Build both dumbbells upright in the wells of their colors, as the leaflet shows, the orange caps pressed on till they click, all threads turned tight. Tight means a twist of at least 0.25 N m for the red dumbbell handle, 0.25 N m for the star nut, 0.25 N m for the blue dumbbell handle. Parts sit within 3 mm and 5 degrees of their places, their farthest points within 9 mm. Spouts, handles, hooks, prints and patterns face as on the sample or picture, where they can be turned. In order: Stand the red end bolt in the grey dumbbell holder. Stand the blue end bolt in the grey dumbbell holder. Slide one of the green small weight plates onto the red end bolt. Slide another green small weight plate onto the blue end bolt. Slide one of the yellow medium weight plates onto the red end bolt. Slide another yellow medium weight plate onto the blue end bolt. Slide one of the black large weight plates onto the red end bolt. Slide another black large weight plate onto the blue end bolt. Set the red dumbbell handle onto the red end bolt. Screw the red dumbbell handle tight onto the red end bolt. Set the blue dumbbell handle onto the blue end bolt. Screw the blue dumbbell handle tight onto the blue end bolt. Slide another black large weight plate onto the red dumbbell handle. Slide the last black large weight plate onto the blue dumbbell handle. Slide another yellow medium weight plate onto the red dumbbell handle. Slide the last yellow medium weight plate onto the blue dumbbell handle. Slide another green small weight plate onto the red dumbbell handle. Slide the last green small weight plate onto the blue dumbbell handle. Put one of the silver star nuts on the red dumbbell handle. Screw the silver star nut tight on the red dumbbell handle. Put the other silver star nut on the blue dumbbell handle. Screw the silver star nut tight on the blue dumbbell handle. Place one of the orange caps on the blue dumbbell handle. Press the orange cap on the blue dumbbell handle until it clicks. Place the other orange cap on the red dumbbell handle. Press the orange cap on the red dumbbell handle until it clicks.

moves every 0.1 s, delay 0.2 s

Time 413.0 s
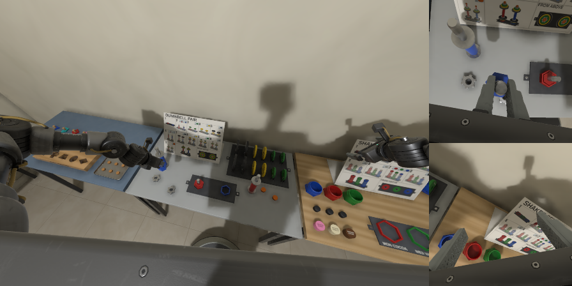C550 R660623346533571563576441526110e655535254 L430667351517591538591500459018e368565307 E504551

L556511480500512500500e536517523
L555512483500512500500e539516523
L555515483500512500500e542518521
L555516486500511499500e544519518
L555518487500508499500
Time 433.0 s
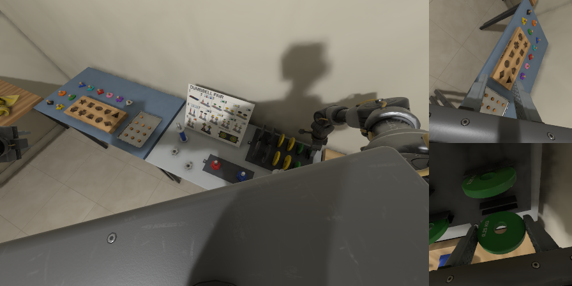C561 R650696345531594487540500592070e623584317 L321619317457571556506440580040e340551218 E486562

R451468491507506515500
R445475490507505515500
R441481490507505516500
R440484490508506515500
R439487490508506515500
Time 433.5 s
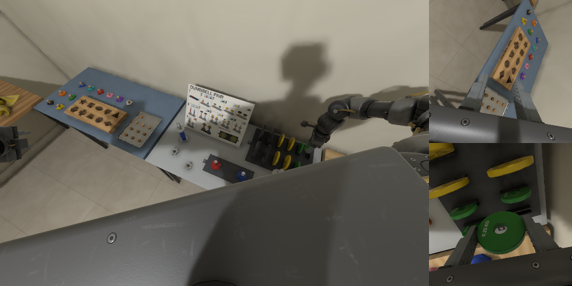C561 R626678341507600497548499588070e640566304 L321619317457571556506440580040e340551218 E486562

R439489490509506515500
R438491491509506515500
R438493491509506515500
R438495492509505515500e500503499
R439496492510505514500
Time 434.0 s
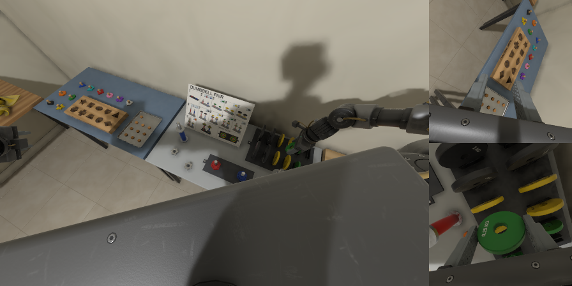C561 R596673336483598512557499582070e644564298 L321619317457571556506440580040e340551218 E486562

R439497493510506514500
R439499492510506514500
R439500493511505514500
R438502492511505514500
R439504493511506513500
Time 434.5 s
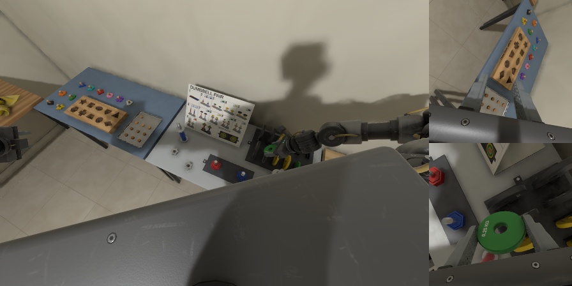C561 R569673333466589529563499577070e643569299 L321619317457571556505440580040e340551218 E486562

R439505494511506513500
R440507494512505513500e470556500
R441508494512505512500
R443511493512506512500
R443513494513506512500
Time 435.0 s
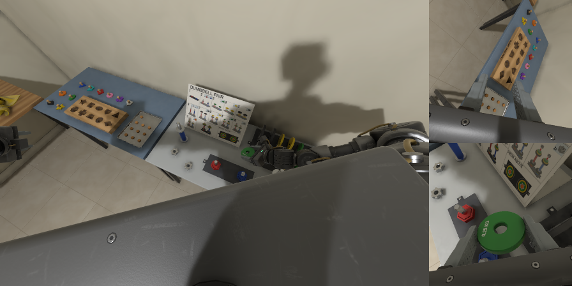C561 R536675329450571550571500571070e629597300 L321619317457571556506440580040e340551218 E486562

R445516494513506511500
R445519495513506511500
R449524496513506511500e441550475
R454527497513505510500e440542475
R466528498511504508500
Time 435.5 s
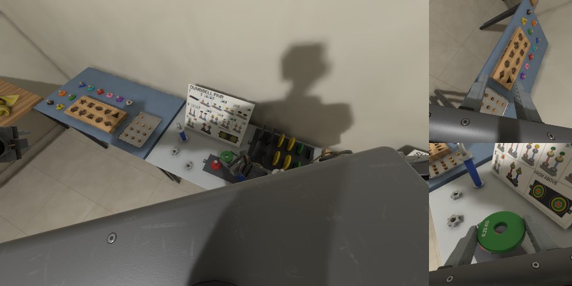C561 R510684328445548568578500563070e604625290 L321619317457571556505440580040e340551218 E486562

R479526499508503506500
R491517500504502503500
hold
R499500499
hold
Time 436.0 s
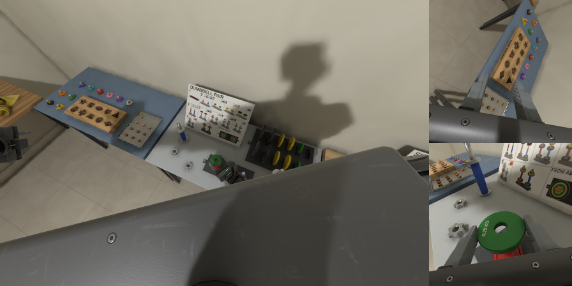C561 R500694327445535576581500559070e588635282 L321619317457571556505440580040e340551218 E486562

hold
hold
R501501499501500501500
R502503498502500501500
R502506498
R501509499
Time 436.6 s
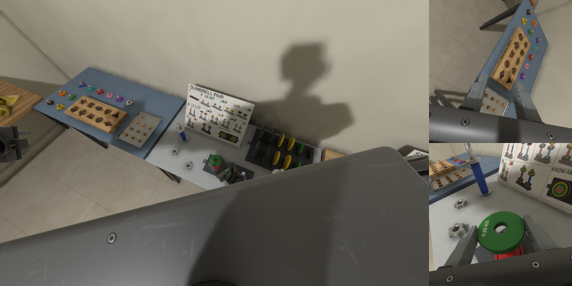C561 R500695327444534576581500559070e588635281 L321619317457571556505440580040e341551218 E486562

R500516500
R500522500
R500525500
R500524500
R500518499
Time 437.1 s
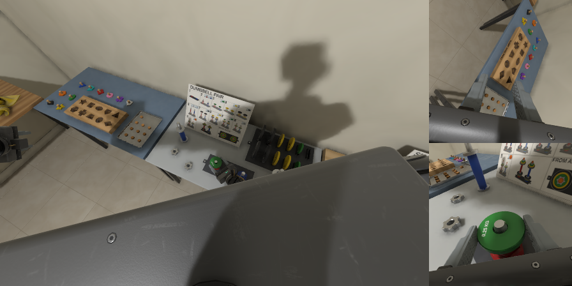C561 R500704327444533576580500559070e582638277 L321619317457571556505440580040e340551218 E486562

R500510499500500500514
hold
hold
hold
hold
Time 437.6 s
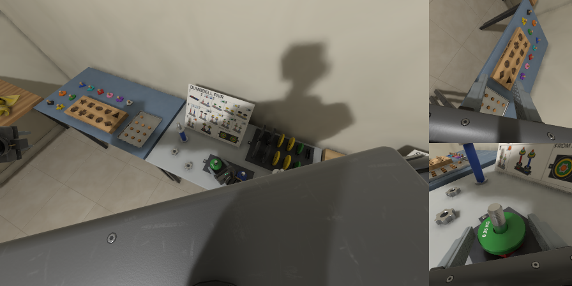C561 R500709327444533576580500559084e578639275 L321619317457571556505440580040e340551218 E486562

hold
R505489495499500499500
R510477489498499498500
R518468484494497496500
R525464483490496493500e554475523
R535464487487495490500
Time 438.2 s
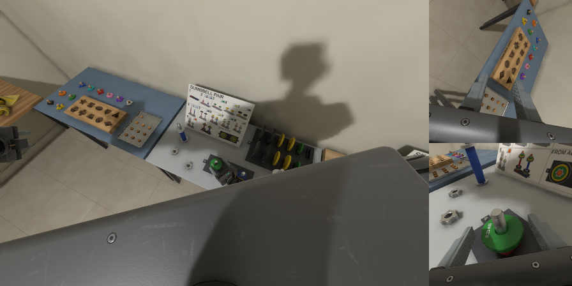C561 R503703324444536575580499560084e584638277 L321619317457571556505440580040e341551218 E486562

R543466491486494488500
R549473496486493488500
R553477501486493488500
R556483505487494488500
R557487508487494488500
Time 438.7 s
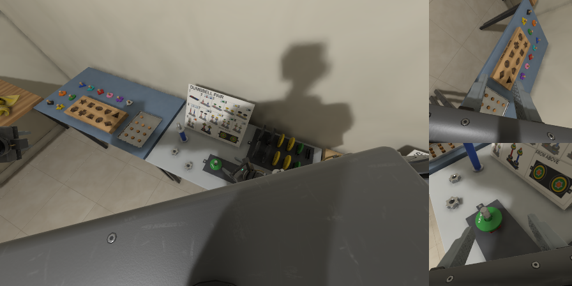C561 R525686319448563557573499568084e618615291 L321619317457571556506440580040e340551218 E486562

R557491510487494487500e537436524
R558493513487494487500
R559495514487494486500
R560498514487494486500
R561499516488494485500
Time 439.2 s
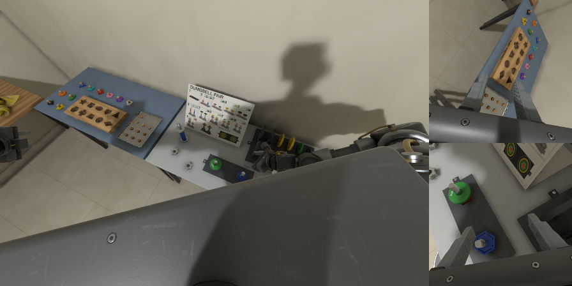C561 R550681324457582539567499575084e633591300 L321619317457571556506440580040e340551218 E486562

R561501517488494485500
R561502518488495485500
R561503519488495485500
R560505520488494484500
R559506520489494484500e492493516
